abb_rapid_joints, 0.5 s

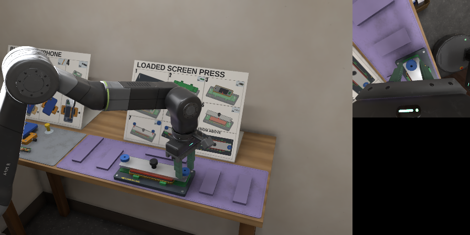R joints 26 41 64 0 75 71, 555 -311 56, 0 0 -100, -99 11 0, 44. Torso joints 287. Base. Camera -33 -709 677, 69 50 -52, 57 -82 -3
MoveAbsJ [25.8,41.0,63.9,0.4,74.9,70.5], vmax, fine, tool0;
g_MoveTo 43.9;
Set_torso [286.8];
Set_base [0.0,0.0,0.0];

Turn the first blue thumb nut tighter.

MoveAbsJ [24.9,38.7,62.8,-0.1,78.5,37.5], vmax, fine, tool0;
Set_base [0.0,0.1,0.0];
